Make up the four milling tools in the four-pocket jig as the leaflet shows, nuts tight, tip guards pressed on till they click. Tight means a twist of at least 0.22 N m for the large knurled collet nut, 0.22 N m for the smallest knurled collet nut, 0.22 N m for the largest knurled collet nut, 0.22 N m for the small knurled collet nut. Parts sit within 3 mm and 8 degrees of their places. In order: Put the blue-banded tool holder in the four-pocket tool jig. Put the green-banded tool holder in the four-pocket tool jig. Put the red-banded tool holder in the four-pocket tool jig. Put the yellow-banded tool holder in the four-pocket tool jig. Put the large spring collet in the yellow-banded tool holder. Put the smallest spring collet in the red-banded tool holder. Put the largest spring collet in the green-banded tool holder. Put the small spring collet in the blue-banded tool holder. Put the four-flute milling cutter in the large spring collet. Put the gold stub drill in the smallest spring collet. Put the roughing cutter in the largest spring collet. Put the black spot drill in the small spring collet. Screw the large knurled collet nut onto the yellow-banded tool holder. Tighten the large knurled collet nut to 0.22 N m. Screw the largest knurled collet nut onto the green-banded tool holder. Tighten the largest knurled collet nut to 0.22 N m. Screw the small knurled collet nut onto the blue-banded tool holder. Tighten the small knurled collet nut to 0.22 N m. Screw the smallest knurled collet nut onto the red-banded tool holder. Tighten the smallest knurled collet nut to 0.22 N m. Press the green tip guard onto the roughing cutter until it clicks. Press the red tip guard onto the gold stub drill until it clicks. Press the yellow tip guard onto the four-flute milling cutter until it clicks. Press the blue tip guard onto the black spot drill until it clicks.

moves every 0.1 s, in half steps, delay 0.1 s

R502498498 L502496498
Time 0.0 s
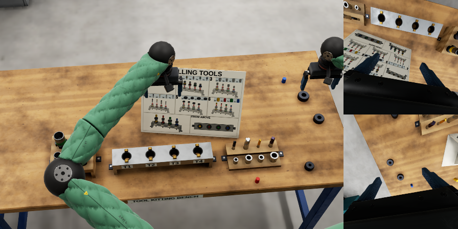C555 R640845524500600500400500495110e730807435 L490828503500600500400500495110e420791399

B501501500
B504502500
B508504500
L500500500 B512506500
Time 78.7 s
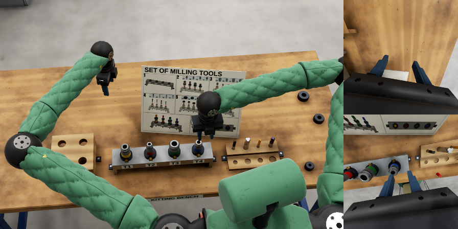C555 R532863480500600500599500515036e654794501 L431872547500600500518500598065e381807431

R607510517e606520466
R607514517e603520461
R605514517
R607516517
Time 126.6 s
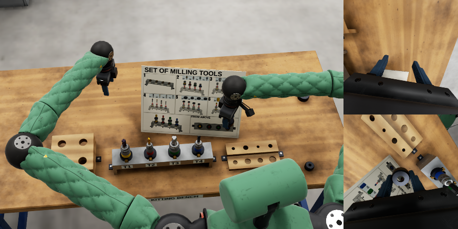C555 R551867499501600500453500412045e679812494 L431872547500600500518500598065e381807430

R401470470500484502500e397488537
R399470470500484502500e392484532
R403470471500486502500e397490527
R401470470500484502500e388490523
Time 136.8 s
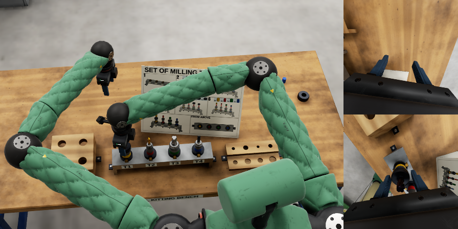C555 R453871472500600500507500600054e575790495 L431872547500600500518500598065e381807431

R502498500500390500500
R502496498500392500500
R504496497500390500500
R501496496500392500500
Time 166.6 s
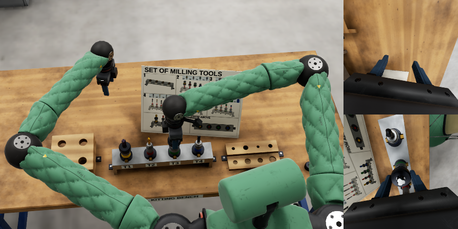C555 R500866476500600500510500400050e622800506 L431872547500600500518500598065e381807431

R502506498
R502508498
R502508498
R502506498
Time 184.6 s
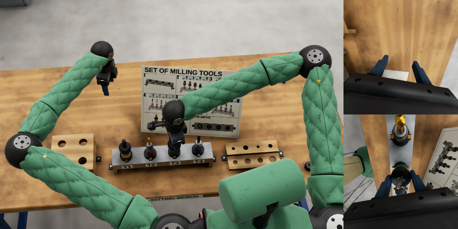C555 R500873476500600500479500598050e619782501 L431872547500600500518500598065e381807431

R504496497500610500500e481464485
R504496497500608500500
R502496498500608498500
R502496498500608498500
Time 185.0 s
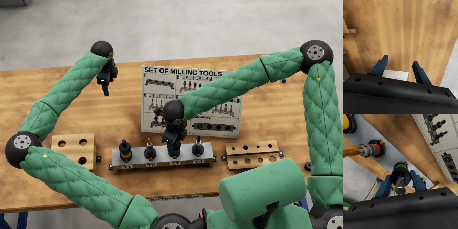C555 R500873476499600500559500581050e617772497 L431872547500600500518500598065e381806431

R502496498500610500500e476458478
R502496498500606500500
R502496498500608500500
R502496498500608500500
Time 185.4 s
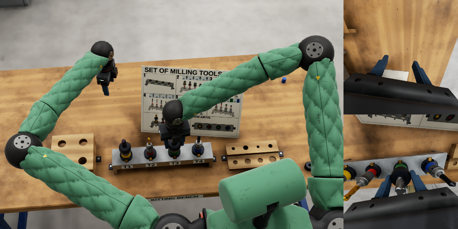C555 R500873477500600500599501511050e613761492 L431872547500600500518500598065e381806431

R502496498500608498500e463452466
R502496498500608498500
R502496498502602498510
R502496498502562498509
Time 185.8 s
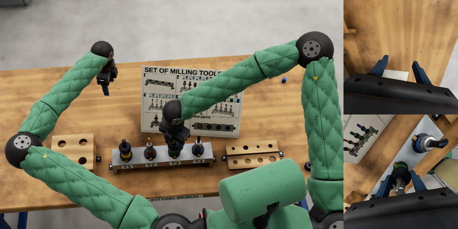C555 R500873476499600499575500434050e607749483 L431872547500600500518500598065e381807431

R502496498500520500500
hold
R504496499500492500500
R504496497500454500500
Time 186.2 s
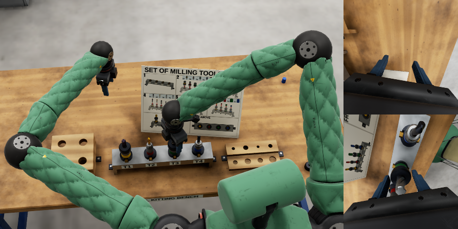C555 R500873476500600500554500416059e604744479 L431872547500600500518500598065e381807431

R502498498500412500500
R504498499502396500500
R502498498502392500500
R502498498500392500500
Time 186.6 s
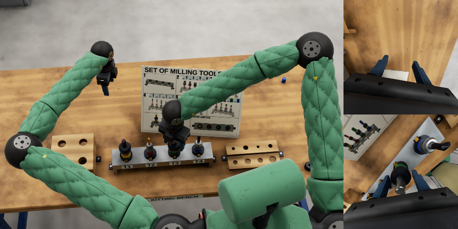C555 R500873477500600500590500457059e609753486 L431872547500600500518500598065e381807431

R501498496500390500500
R502496498500394500500e512560534
R504498497500394500500
R502498498500392500500
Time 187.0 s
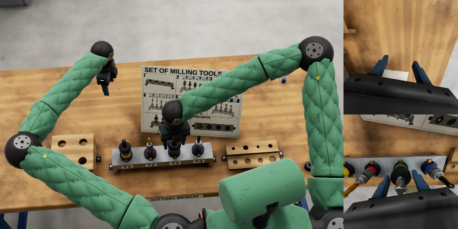C555 R500873476500600500593500537059e614765494 L431872547500600500518500598065e381806431

R502498498500392500500e509560527
R502498500500390502500
R502498498500396502500e506550519
R504498497500436500500
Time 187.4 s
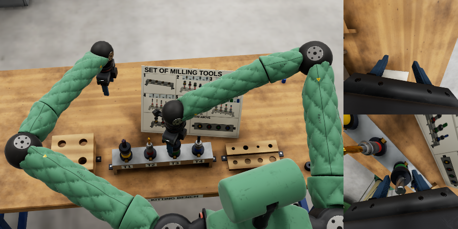C555 R500873476500600500535500594059e618776499 L431872547500600500518500598065e381807431

hold
R502496498500498500500
R502498498500500500460
R502498498500500500460
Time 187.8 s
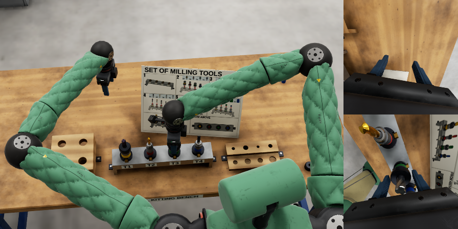C555 R500873476500600500507500600059e618779500 L431872547500600500518500598065e381807431

R502498498500500500460
R502498498500502500490
R502498498500508500490
R502498498500544500490
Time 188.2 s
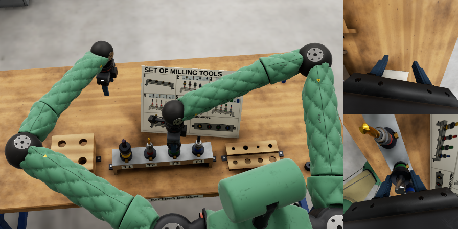C555 R500873476500600500507500600049e618779500 L431872547500600500518500598065e381807431

R502498498500586500500
R502498498500604500500e483468487
R502498498500606500500
R502498498500606500500
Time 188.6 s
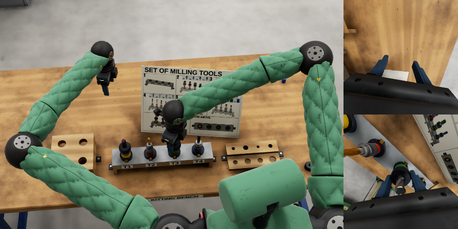C555 R500873476500600500558500581049e617773497 L431872547500600500518500598065e381807431

R502498498500606500500
R502498498500586500500e478468482
R502498498500570500500
R502498498500556500500
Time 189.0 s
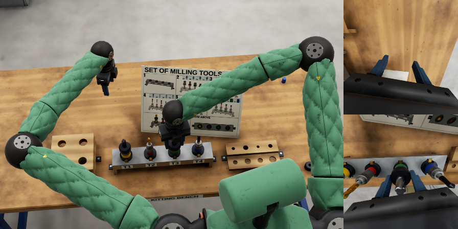C555 R500873476500600500598500520049e614763492 L431872547500600500518500598065e381807431

R502498498500544500500
R502498498500536500500
R502498498500532500500
R502498498500532500500
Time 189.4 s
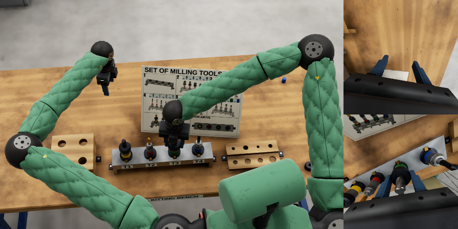C555 R500873476500600500599500484049e612758489 L431872547500600500518500598065e381807431

R502498498500532500500
R502498498500524500500
R502498498500516500500
R502498498500494500500
